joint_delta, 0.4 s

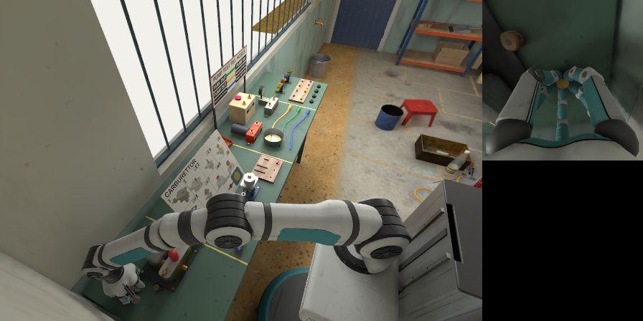R joints -26 73 50 0 57 7, 698 315 14, 0 0 -100, 94 34 0, 17, tips 0 -16 146, 15 -5 146, 9 14 146, -9 13 146, -15 -5 146. Torso joints 774. Base. Camera 234 391 935, 29 -62 -73, -91 -41 -1

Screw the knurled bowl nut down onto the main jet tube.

R501477518500505487485t500508496i488504494m494490494r506491494l512504494 B500500500
